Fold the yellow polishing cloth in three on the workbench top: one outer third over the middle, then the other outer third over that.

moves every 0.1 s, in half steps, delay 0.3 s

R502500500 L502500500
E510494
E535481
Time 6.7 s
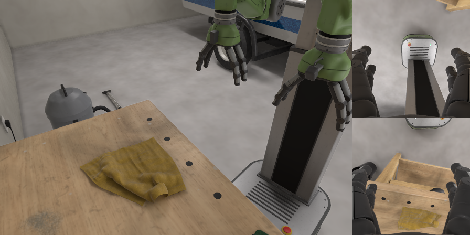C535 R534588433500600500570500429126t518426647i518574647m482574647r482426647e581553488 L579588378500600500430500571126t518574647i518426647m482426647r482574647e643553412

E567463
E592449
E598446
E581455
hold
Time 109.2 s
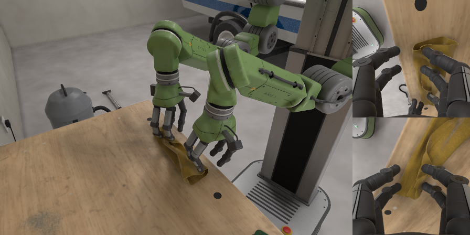C535 R495616396501599488454490412034t518475646i518525646m482526647r482474647e546582454 L518616366490599506407493463036t518526646i518474646m482475647r482525647e592581391

R507472511 L504472500
R503464507500502500500 L501462498
R497462505499506497500 L497460493502498501500
R488462500498516496500 L488462485502494501500
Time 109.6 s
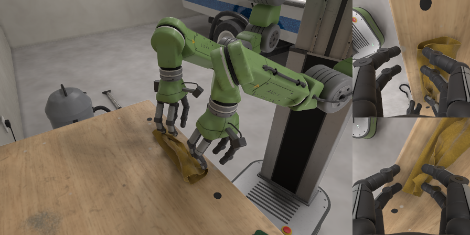C535 R497615400501599488454490412034t518475646i518525646m482526646r482474647e548582457 L520614367490599506407493464035t518525646i518475646m482475647r482525647e593581391

R480468494498526496500 L481470478502490504500
R475476491496532495500 L475476472504488505500
R473482490496534495500 L474482470503488507500
R471486489496534495500 L474486467503488507500
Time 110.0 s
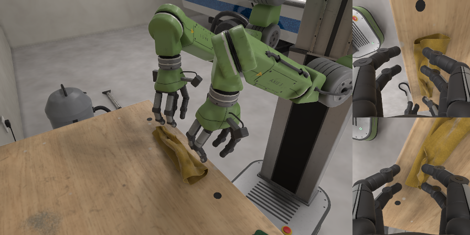C535 R496607401501599487449490415034t518475646i518525646m482526646r482474647e547577456 L519607366489599506408492462035t518525646i518475646m482475647r482525647e591576390

R473490490496532495500 L478492472503488507500
R484494495498522496500 L487494483502492504500
hold
hold
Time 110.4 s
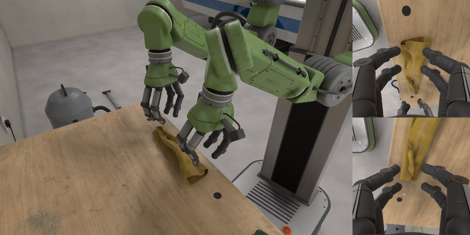C535 R490604399502599485430490429034t518475646i518525646m482526646r482474647e542575453 L513604359485599508412490454035t518525646i518475646m482475647r482525647e586573385

hold
hold
R512500484494504494500t500502500i500498500m500498500r500503500 L495502508507498500500
R521500466490510486500t500508500i500492500m500492500r500509500 L489504517514498500500
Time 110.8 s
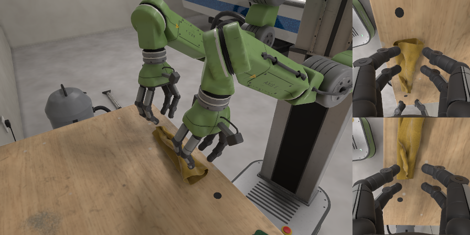C535 R488603398502599484423491436034t518475646i518525646m482526646r482474647e540575453 L511603357484598508414490451035t518525646i518475646m482475647r482525647e585572383

R528504456488514481500t500503500i500498500m500498500r500502500e491502485 L487508520517500499500
R529504454490514482500t500508497i500487496m500487496r500513496e494498487 L490512520517500499500
R531508458490514482500t500502500i500498500m500498500r500503500e496508488 L492518521516498501500e493498493
R530512460491512485500t500503501i500497501m500497501r500504501 L494524517514498500500
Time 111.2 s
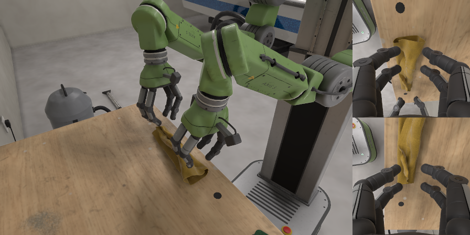C535 R490603394506598480421492439029t518478646i518523646m482523646r482477647e539577452 L510604359484598513414492450035t518525646i518475646m482475647r482525647e584571383

R530516464492508490500t500501502i500499502m500499502 L494528513512500500500
R528522470496504495500t500503499i500495499m500495499r500506498e508522491 L497534508
R522528481t500515494i500478491m500478491r500522490 L502538504
R516532489t500503499i500496499m500496499r500505499 L503534502
